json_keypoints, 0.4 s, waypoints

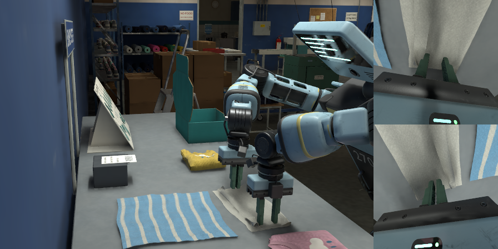R 529 -105 30, 4 1 -100, 100 1 4, 6. L 513 102 14, 2 1 -100, -100 0 -2, 30. Base. Camera 944 1000 515, -22 -94 -24, -97 23 0
{"right": {"points": [524.0, -105.9, 149.9, 516.3, -105.0, 29.4, 542.1, -104.8, 30.6]}, "left": {"points": [510.5, 101.4, 134.0, 487.9, 102.2, 13.5, 538.1, 102.3, 14.6]}, "base": [0.0, 0.0, 0.000]}

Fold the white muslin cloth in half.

{"right": {"points": [526.6, -104.4, 143.9, 517.7, -103.6, 23.4, 545.5, -103.3, 24.6]}, "left": {"points": [511.0, 102.0, 131.9, 489.0, 102.7, 11.3, 539.1, 102.7, 12.6]}, "base": [-0.1, 0.4, 0.000]}
